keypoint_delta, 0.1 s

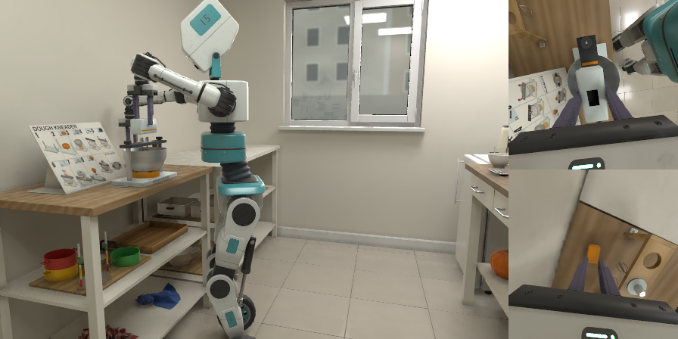R -696 218 2190, 0 100 0, 100 0 -7, 25. L -498 60 1750, -1 100 0, 95 1 -31, 56. Base. Camera 1189, 0 16 99, 100 0 0

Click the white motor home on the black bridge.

R499500500501499499501499499 L500498500491501503510501497
